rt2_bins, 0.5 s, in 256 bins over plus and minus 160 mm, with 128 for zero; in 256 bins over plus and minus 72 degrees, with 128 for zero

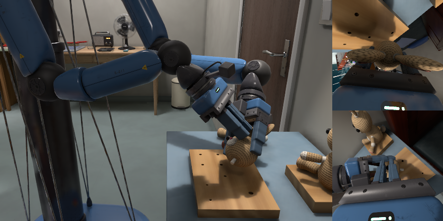R 623 13 937, 68 24 -70, 7 -96 -26, 12. L 622 27 880, 15 -72 -67, 84 -27 48, 72. Base. Camera 794 -542 1188, -53 78 -34, 83 56 0

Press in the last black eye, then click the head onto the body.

0 130 130 119 128 128 128 255 128 128 128 128 128 128 86 128 128 128
